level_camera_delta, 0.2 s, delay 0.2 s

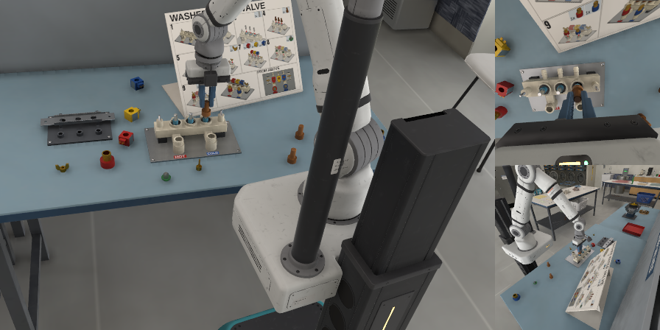R -45 781 1162, 0 100 0, 97 0 26, 14. Base. Camera 893, 6 65 76, 100 -9 0

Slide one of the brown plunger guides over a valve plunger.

R500521500500500500487 B500500500
